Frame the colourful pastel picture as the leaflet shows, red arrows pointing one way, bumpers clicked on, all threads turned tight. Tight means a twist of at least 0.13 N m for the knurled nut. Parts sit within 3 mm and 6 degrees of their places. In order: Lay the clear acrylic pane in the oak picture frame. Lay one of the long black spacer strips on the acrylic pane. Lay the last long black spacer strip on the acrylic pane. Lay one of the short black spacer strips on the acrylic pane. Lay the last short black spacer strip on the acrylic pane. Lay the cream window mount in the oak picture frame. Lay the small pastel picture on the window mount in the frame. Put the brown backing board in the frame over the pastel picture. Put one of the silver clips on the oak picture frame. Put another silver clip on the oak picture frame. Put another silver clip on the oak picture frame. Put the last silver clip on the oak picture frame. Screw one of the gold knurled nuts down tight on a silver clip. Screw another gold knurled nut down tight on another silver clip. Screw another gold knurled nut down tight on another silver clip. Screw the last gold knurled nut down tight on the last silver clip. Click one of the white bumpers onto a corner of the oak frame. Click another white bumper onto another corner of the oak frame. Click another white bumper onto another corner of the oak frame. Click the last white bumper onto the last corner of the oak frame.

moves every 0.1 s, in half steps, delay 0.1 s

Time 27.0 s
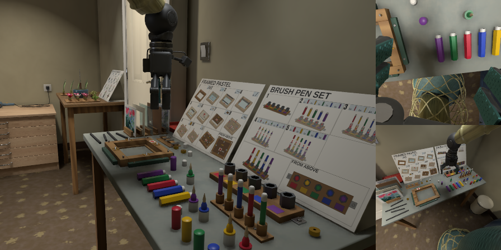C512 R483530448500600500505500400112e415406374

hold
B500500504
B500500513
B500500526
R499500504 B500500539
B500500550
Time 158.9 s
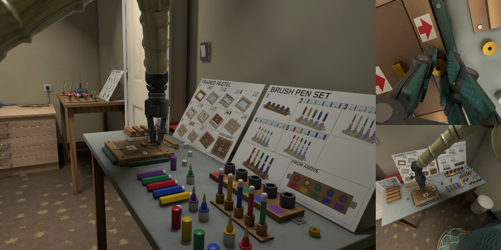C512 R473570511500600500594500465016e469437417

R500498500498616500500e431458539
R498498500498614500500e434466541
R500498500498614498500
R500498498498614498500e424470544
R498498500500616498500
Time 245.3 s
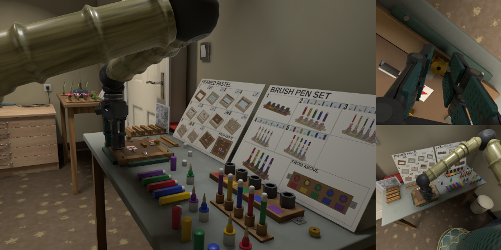C512 R438570492500600500415500553024e501477396

R498500500500402500500e508526499
R500500500500408500500
R500502500500444500500
R500500500500480500500
hold
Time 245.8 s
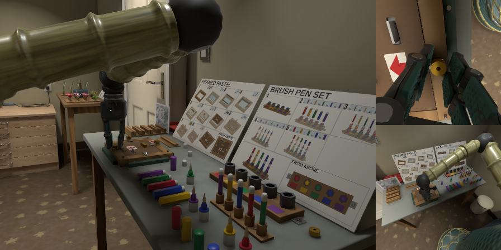C512 R438570492500600500400500492024e503481396

hold
R500500502500502500475
hold
hold
hold
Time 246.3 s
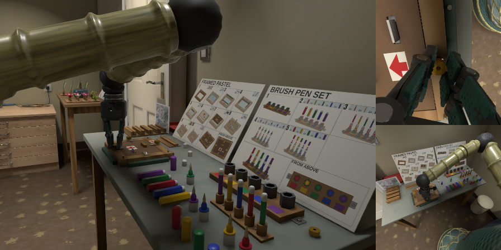C512 R438570492500600500400500493016e502481396

R500498500500506500500
R500498500500542500500e500496498
R500498500500580500500
R500498500500598500500e494482501
R498498500500600500500
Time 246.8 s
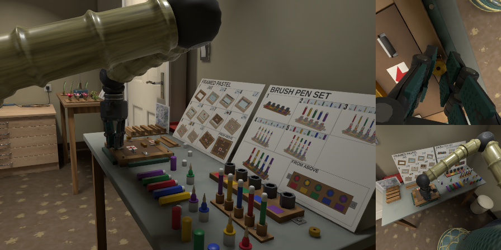C512 R438570492500600500409500542016e502478396

R500498500500600500500e492476501
R498498500500600500500e494480501
R498498500500600500500e492480503
R498498500500600500500e490476504
R498498500500602500500e488474504
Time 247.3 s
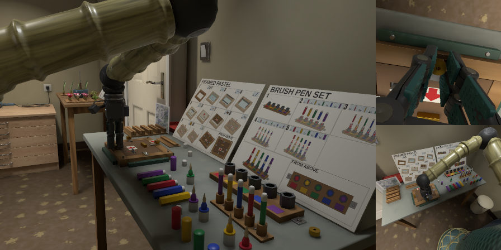C512 R438570492500600500483500599016e499472397

R500498500500600500500e488474504
R500498500500600500500e488474504
R500498500500600500500
R500498500500600500500e485470506
R500498500500602500500e486474504
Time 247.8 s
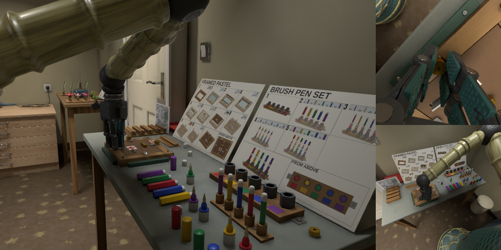C512 R438570492500600501572500570016e496465398

R500498498500602500500
R500498498498604500500e481466507
R500498500498604500500e481468509
R500498498500604500500e477466510
R500498498500606500500e475462508
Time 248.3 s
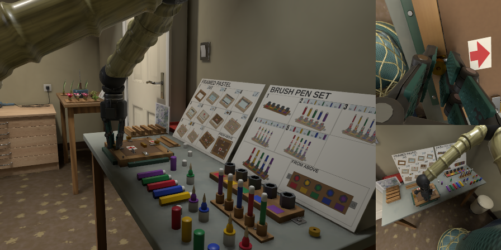C512 R438570492500600500598500478016e491456400

R498498500498606500500e473460510
R498498500498604500500e470458513
R498498500500604500500e468458513
R498498500500606498500e464454514
R498498500500608500500
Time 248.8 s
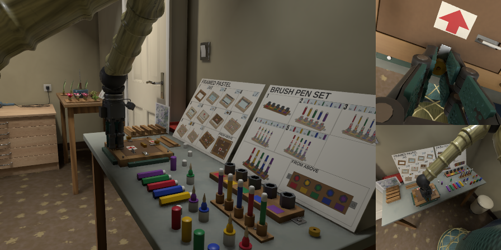C512 R438570492500600500533500406016e482444404

R498498500500610500500e454450517
R498498500498610500500
R498498500498596500510e452456520
R498498500500552498508
R500498500500516498500
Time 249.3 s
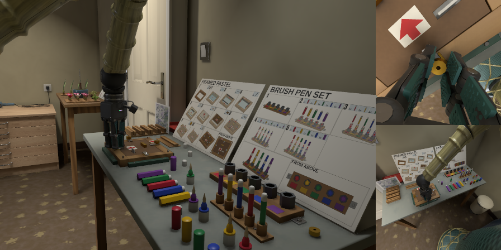C512 R438570492500600500450500414026e471433408

hold
R502500500500484500500
R500500500500440500500e534530486
R500500498500404500500e553550479
R502502498500392500500
